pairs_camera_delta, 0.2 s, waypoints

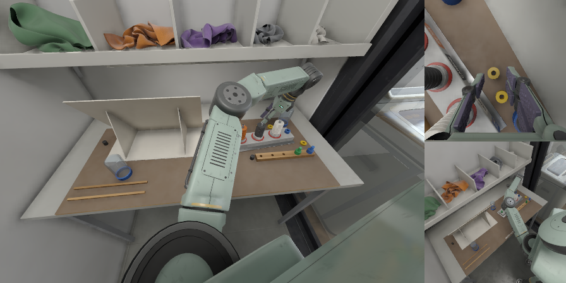R 264 -113 710, -33 50 80, 40 -69 60, 40. Base. Head -24 47. Camera 1308, 0 -68 -73

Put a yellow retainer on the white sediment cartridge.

position x=-7 y=+4 z=+10 rotation rx=-1.5 ry=-2.3 rz=-3.2 | base forward=+0 left=+0 turn_left=+0.0
